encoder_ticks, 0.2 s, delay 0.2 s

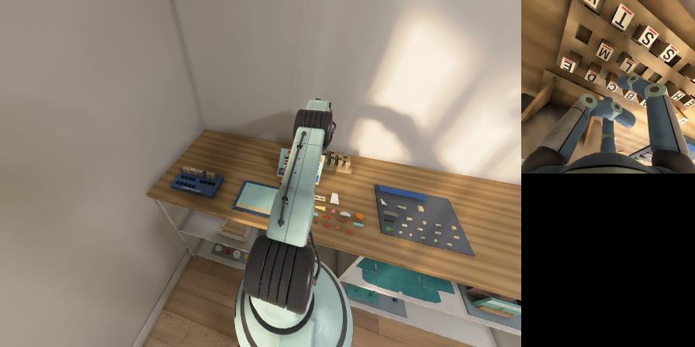R joints 92 69 45 5 66 83, -38 -693 70, 0 0 -100, -100 -4 0, 35, tips 0 28 102, 21 12 147, -21 12 147. Torso joints 314. Base. Head -73 46. Camera -8 133 728, 20 -67 -72, -96 -28 0
3098,2828,2565,2106,2803,2998,35,0,28,102,21,12,147,-21,12,147,314,0,0,2048,1212,2570

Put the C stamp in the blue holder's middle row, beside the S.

3096,2842,2569,2107,2783,2997,35,0,28,102,21,12,147,-21,13,147,314,0,0,2048,1213,2569
